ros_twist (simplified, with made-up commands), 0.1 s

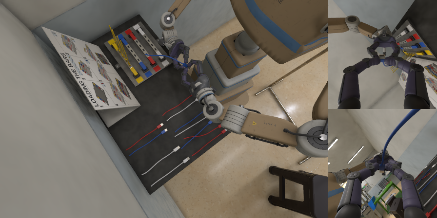R 404 31 211, 17 88 45, 60 27 -75, 11, tips 0 -15 146, 0 13 147. L 397 46 212, -7 -95 -30, 60 20 -78, 8, tips 0 13 130, 0 -12 131. Base. Camera 629 321 860, -11 -22 -97, -91 42 0

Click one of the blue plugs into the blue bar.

right_twist: {linear: {x: 0.000, y: 0.000, z: 0.000}, angular: {x: 0.00, y: 0.00, z: 0.00}}
right_gripper: {position: 0.000}
right_thumb: {thumb_x: 0.000, thumb_y: 0.126, thumb_z: -0.076}
right_index: {index_x: 0.000, index_y: -0.174, index_z: -0.124}
left_twist: {linear: {x: 0.000, y: 0.000, z: 0.000}, angular: {x: 0.00, y: 0.00, z: 0.00}}
left_gripper: {position: 0.000}
left_thumb: {thumb_x: 0.000, thumb_y: 0.000, thumb_z: 0.000}
left_index: {index_x: 0.000, index_y: 0.000, index_z: 0.000}
cmd_vel: {linear: {x: 0.000, y: 0.000}, angular: {z: 0.00}}
